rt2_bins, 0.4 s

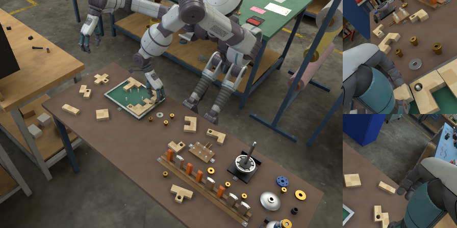R 668 -458 318, 0 0 -100, 99 16 0, 60, tips 21 18 153, 30 98 155, 6 98 155. L 527 -107 55, 1 2 -100, 1 -100 -2, 29, tips 22 -33 153, 29 -82 154, 6 -83 154. Base. Camera 1453 704 1243, -55 -40 -73, -64 77 6

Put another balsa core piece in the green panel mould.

0 128 128 128 128 128 128 126 128 128 128 128 128 128 128 128 128 128 128 121 128 128 128 225 128 128 128 128 128 128 128 128 128 128 128 128
